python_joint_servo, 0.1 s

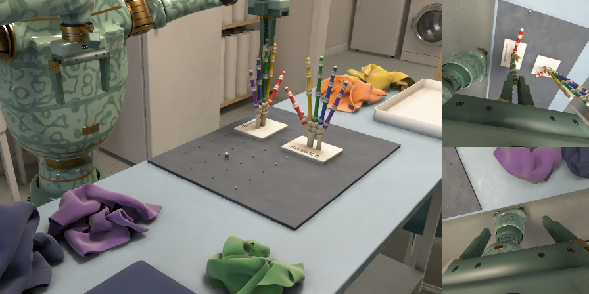R joints 125 44 -89 126 -105 115 -135, 381 -156 1040, 0 0 -100, 0 -100 0, 110. L joints 128 64 -93 94 -130 137 -110, 495 391 1087, 5 -1 -100, 100 0 5, 11. Torso joints 244. Base. Camera 1269 -737 1391, -58 70 -43, 76 65 2
right.servo_j([2.177, 0.768, -1.547, 2.202, -1.831, 2.012, -2.358])
right.gripper.move(0.110)
left.servo_j([2.238, 1.119, -1.623, 1.639, -2.260, 2.385, -1.924])
left.gripper.move(0.011)
torso.move(0.244)
base.move(0.000, 0.000, 0.000)

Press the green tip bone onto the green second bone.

left.servo_j([2.210, 1.133, -1.611, 1.659, -2.252, 2.358, -1.900])
left.gripper.move(0.000)
